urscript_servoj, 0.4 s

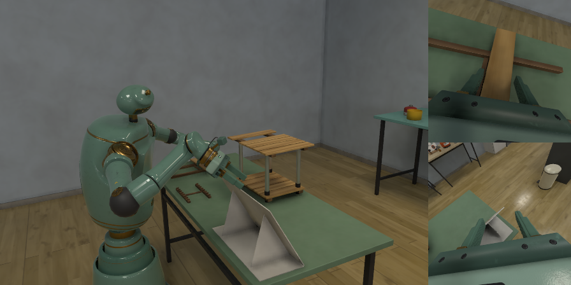R joints 67 75 -30 124 84 -100 -99, 552 -409 365, 78 -17 -60, -21 -98 1, 66. L joints 42 68 -45 62 68 -106 -32, 366 738 37, -35 63 -69, 88 47 -2, 66. Torso joints 239. Base. Camera 486 -1543 828, -2 96 -28, 100 1 -4
servoj([1.1653, 1.3093, -0.5306, 2.1655, 1.4705, -1.7417, -1.7303]) # right
rq_move(102) # right
servoj([0.7325, 1.1790, -0.7853, 1.0797, 1.1873, -1.8471, -0.5549]) # left
rq_move(102) # left
set_torso([0.239])
set_base([0.000, 0.000, 0.0000])

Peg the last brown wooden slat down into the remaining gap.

servoj([0.7279, 1.1780, -0.7879, 1.0817, 1.1770, -1.8381, -0.5474]) # left
rq_move(146) # left
set_base([0.000, 0.000, 0.0001])
